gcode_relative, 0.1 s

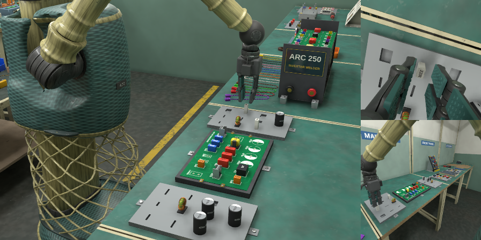R 663 141 68, 0 -1 -100, 99 13 0, 25. Base. Camera 1155 -1192 639, -45 78 -43, 87 50 0

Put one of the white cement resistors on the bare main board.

G4 P0
